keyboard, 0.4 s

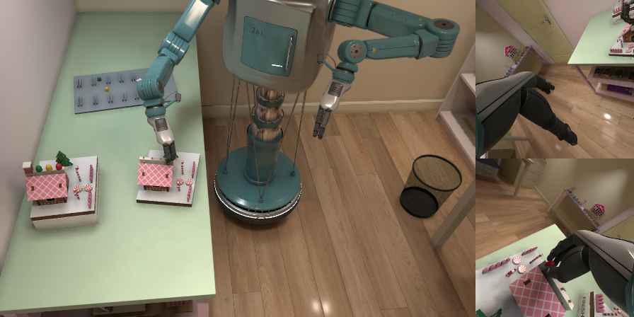R -171 1013 943, 3 100 -7, 33 -8 -94, 10, tips 16 35 123, 24 60 125, 7 60 125. L 307 849 953, 0 100 0, 41 0 91, 96, tips 15 12 123, 21 -106 124, 4 -106 125. Base. Camera 1162, 4 73 68, 100 -6 0

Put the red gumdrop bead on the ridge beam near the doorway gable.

R> f5 k3 x10
